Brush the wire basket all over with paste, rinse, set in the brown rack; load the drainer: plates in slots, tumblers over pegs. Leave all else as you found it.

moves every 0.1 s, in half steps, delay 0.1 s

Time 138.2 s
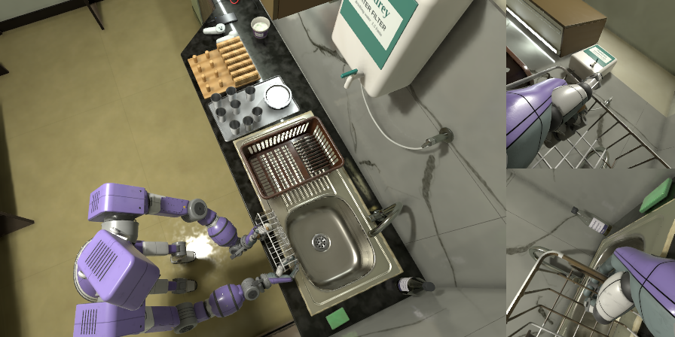C570 R531841273546493588589509455000t514544620i521560624m504551624r487563620e419836216 L508833294585457470502559419000t567406579i522461561m505462554r488464550e424826324

L503492492500506500500
L516492452501524506500
L525492424499534508500
L528496418499536508500
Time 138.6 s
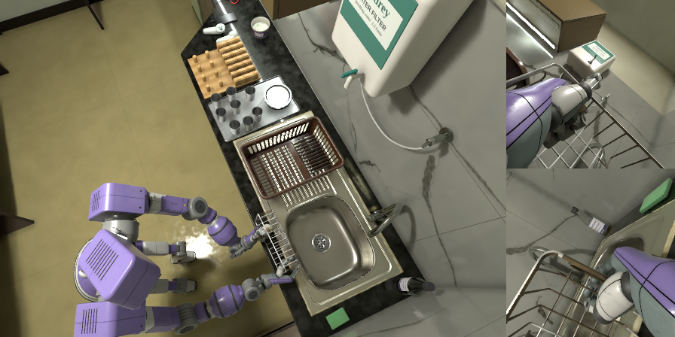C570 R532841273546494589589509455000t514544620i521560624m504551624r487563620e419836215 L510831286582459459489559420000t567406579i522461560m505463553r488464549e425825323

L528500418499534510500
L529504424499532510500
L520514449501522506500
L510524481500510504500
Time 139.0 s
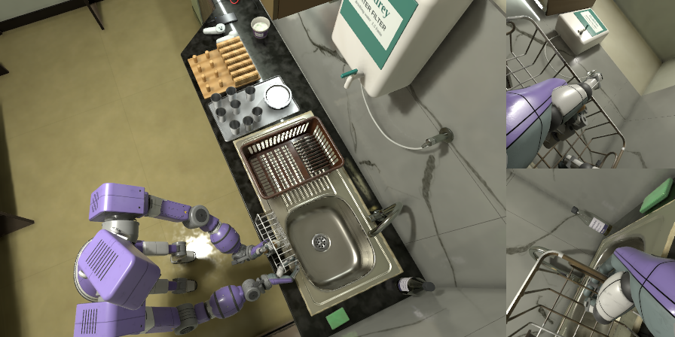C570 R532841273545493589589509455000t514544620i521560624m504551624r487563620e420836215 L515832270573463442469557424000t567406579i522461560m505463553r488464549e427823312

L497520510500498500500
L488516534500488498500
L482514553498480496500e496510535
L478514565497476494500e495510539
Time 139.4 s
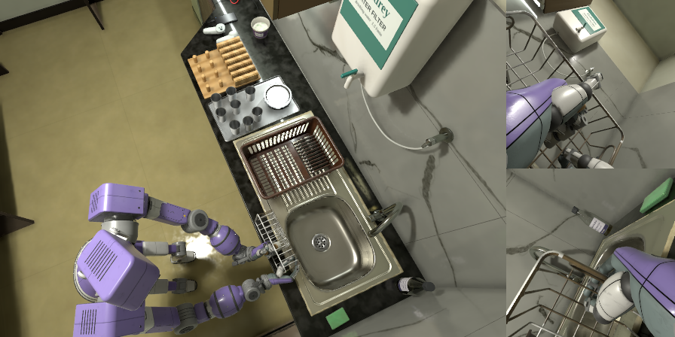C570 R531841273545493589589509455000t514544620i521560624m504551624r487563620e419836216 L514833273576463446474558423000t567406579i522461561m506462554r488464550e427823313

L476514567499476494500e490512533
L478512565497476494500
L478516563499478494500
L477512561499478494500
